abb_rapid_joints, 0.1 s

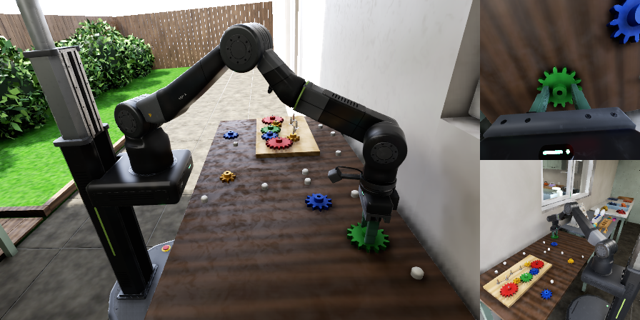R joints 22 71 43 0 67 -10, 688 -320 25, 0 0 -100, 20 98 0, 44. Torso joints 462. Base. Camera 441 -816 490, -8 89 -46, 100 4 -8
MoveAbsJ [21.7,70.6,42.6,0.1,66.9,-10.1], vmax, fine, tool0;
g_MoveTo 43.5;
Set_torso [462.1];
Set_base [0.0,0.0,0.0];

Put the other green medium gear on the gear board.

MoveAbsJ [21.7,70.7,42.3,0.2,67.2,-10.1], vmax, fine, tool0;
g_MoveTo 3.5;
Set_base [-0.1,0.1,0.0];
